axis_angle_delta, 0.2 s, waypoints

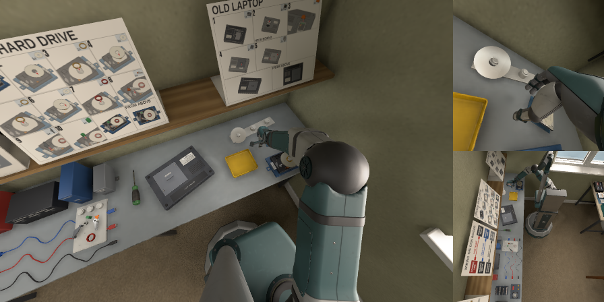R 309 583 75, 2 3 -100, 41 91 4, 57, tips 15 10 125, 21 82 126, 4 81 126. Base. Head 68 62. Camera -36 233 801, 18 43 -88, 93 -38 0

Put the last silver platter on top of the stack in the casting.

position: -4.8 4.6 0.3; rotation: 0.61 0.18 0.77 4.1; gripper: 7.4; thumb: 0.0 -0.8 0.0; index: 0.0 0.9 -0.1; middle: 0.0 1.1 -0.1
base: 0.0 0.0 0.0
head: -0.1 0.0
